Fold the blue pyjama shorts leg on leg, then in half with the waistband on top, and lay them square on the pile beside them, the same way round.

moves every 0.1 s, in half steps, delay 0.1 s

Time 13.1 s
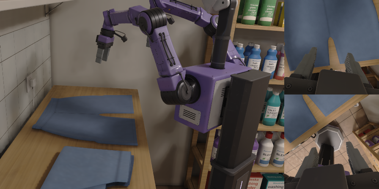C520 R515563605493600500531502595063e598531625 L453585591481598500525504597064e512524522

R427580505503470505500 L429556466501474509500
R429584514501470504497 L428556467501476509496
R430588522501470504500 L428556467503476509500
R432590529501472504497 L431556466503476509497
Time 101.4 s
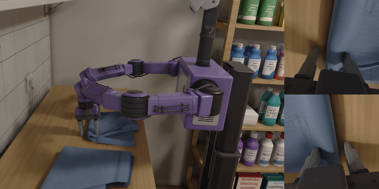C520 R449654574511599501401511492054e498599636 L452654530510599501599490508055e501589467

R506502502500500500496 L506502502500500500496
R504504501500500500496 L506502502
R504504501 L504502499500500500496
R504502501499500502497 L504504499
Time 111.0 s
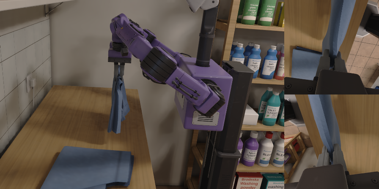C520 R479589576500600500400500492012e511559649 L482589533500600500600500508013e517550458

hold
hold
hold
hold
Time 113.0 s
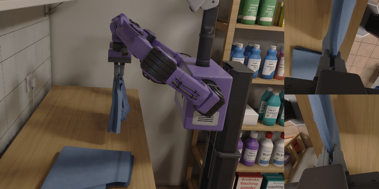C520 R479589576500600500400500492012e511559649 L482589533500600500600500508013e517550458

hold
hold
hold
hold
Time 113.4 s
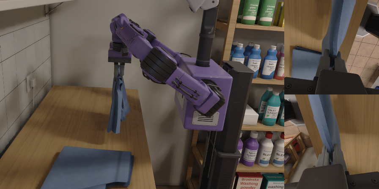C520 R479589576500600500400500492012e511559649 L482589533500600500600500508013e517550458

hold
B500500503
B500500514
B500500531
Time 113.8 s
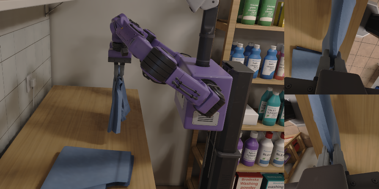C520 R479589576500600500400500492012e511559649 L482589533500600500600500508013e517550458

R501498496 L501498496 B500500549
B500500562
B500500570
R501498496 B500500572
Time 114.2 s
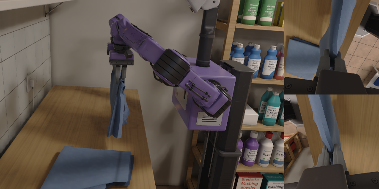C520 R477589563500600500402500480012e500559639 L485589520500600500598500520012e529550451

L503498499500500500506 B500500570
B500500562
L502500501500500500506 B500500550
L499500502 B500500535
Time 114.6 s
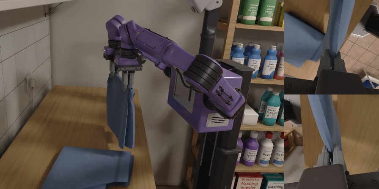C520 R477589541500600501408500461012e485558620 L494589501500600500592500539011e551550441

R499498504 L499500504498500499506 B500500517
R498500506 L498498506
R498500508 L498498506
hold
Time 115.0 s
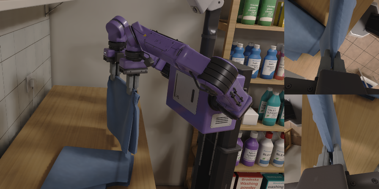C520 R478588534500600501411500455012e480558614 L497589495500600500589500545010e558550439

hold
hold
hold
hold
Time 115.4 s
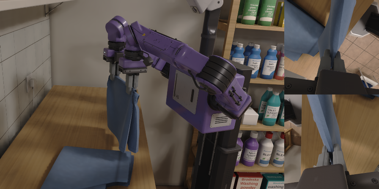C520 R478589535500600500411500455012e481559614 L497589495500600500589500545010e557550440

hold
hold
hold
hold
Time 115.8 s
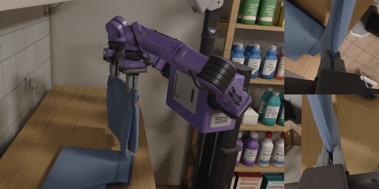C520 R478589535500600500411500455012e481559614 L497589496500600500589500545010e557550440

hold
hold
hold
hold
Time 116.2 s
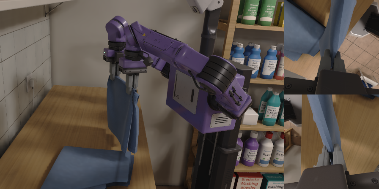C520 R478589535500600500411500455012e481559614 L497589496500600500589500545010e557550440

hold
hold
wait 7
R503500490500502500504 L502500488500502500504
R508500480500504500500 L501500477500504500500
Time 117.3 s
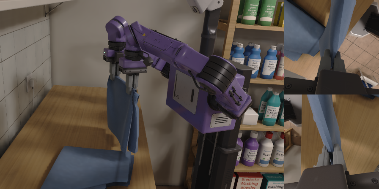C520 R478589535500600500411500455012e481559614 L497589495500600500589500545009e557550440

R512500468500508500500 L500500465500508500504
R514498462500508500500 L501500456500508500500
R514498460500510500500 L500498454500510500500
R515498459500510500500 L500498452500510500500
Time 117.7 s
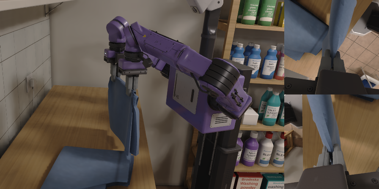C520 R479589530500600501409500459011e481557611 L497589490500600500591500541009e559551438

R515500459500510500500 L500498452498510499500
R516500455500510500500e501494456 L501500448498510499500
R517498453500512500500e503496457 L502500446500510500500e517522478
R519498451499512502500 L501498444500512500500
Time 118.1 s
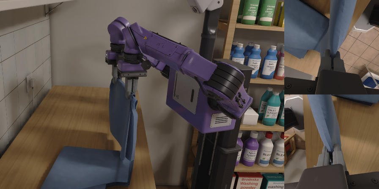C520 R481589523500600501407501464011e481555605 L497589482501600500593500536009e562553435

R520500450499512502500 L501498444500512500500
R520500448499514502500 L501498442500514500500
R520500448498514499500 L501498442499514502500
R521498446498514499500 L502498440499514502500
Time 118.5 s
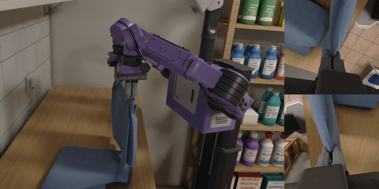C520 R484589515500600501404500471011e482554597 L497589473501600500596499530009e565556431

R521498444498514499500e512494447 L500498439499514502500
R521500444500514500500 L500500437500514500500
R522500442500514500500 L501500435498514499500
R521500439500514500500 L503500436498514499500e515522484
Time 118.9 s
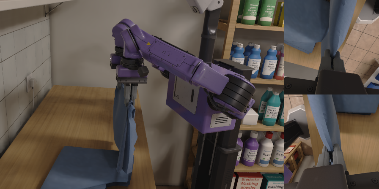C520 R488589506500600500402500478011e484552589 L497589464500600500598500522008e568559428

R524500436500514500500 L504500432498514499500
R526502430500514500500 L503500428500514500500
R529504427499514502500e532502430 L505504424500514500500
R529504425497514501500 L505504422500514500500
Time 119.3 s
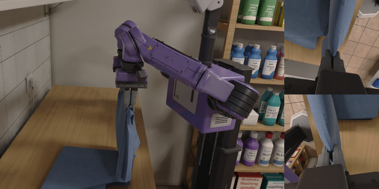C520 R491589495500600501401501486011e488551579 L497589453500600500599500514008e571562426

R529506427497514501500 L505506424500514500500
R527506433498514499500 L503506430500514500500
R522508442500514500500 L502508440498514499500
R519510451500512500500 L501510450498512499500
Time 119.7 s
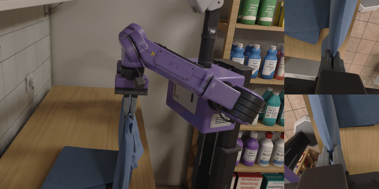C520 R495590484500600501400500493011e494552567 L498590441500600500600500507008e573565424

R510512468500512500500 L497512468498512499500
R503514482 L491514481499510502500
R490522493498506499500 L481522492
R477530499e483522501 L473530498e477524499
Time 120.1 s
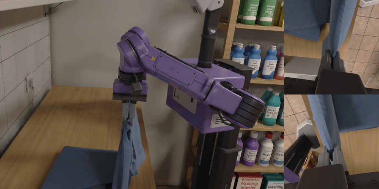C520 R497592478500600501400500499011e499552561 L497592435500600500600500500008e574568423

R464540501e479528502 L464540501
R454546500e476532503 L456544501500500500500
R449548501e479530502 L452548500
R451546502499500502500e478530504 L454546500
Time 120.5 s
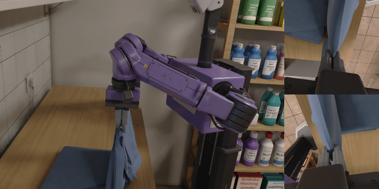C520 R492599478501600500400501500011e496556561 L491599435500600500600500500008e570571423

R453544502 L456544501
R456542501497500503500 L456542501499500502500
R454540500495500503500 L454542500499500504500
R454540500495500503500 L452542500
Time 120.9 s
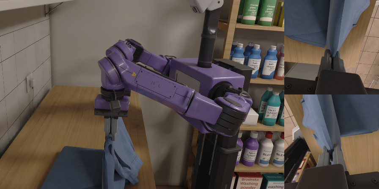C520 R484606478500600499400500500011e493561561 L484606435500600500600500500008e564575424

R451540502495500503500 L452540500
R451540502 L454540500
R453540502495500503500 L454538500499500504500
R454538500495500503500 L454538500e463528518
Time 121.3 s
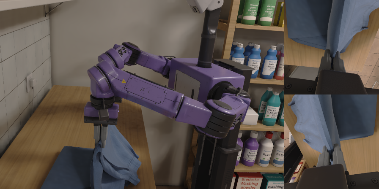C520 R476612478499600497400499500011e490565563 L476612435499600500600501500008e559578427

R456538501495500503500 L454538500
R456536501495500503500 L456538501
R458536502e488530505 L458536502501500504500
R460534500497500503500 L460534500
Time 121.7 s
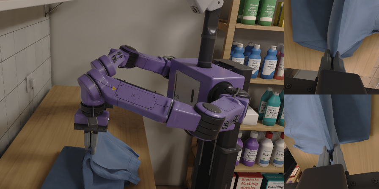C520 R469619478497600494400497500011e488569563 L469619435498600500600502500008e553582430

R462534501497500503500 L462532501
R462532501496500505500 L462534501499502504500
R464532501495500503500 L465532500
R464530501495500503500 L465532500
